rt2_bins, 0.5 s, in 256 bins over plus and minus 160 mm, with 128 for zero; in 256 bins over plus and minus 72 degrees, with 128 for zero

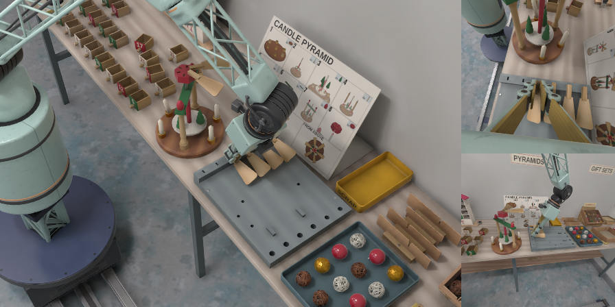R 244 -674 50, 15 42 -90, 94 -34 0, 10. Base. Camera -647 -1267 1281, 54 37 -75, 56 -83 -1

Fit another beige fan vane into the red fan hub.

0 128 129 164 128 128 129 255 128 128 128
